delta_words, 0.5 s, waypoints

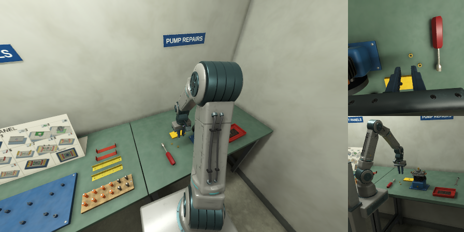R 46 596 497, 0 100 0, -91 0 -41, 21. Base. Head -20 41. Camera 727, 0 66 76, 100 0 0

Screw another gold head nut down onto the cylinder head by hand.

R left 16 down 103 near 5 ccw 35 B500500500
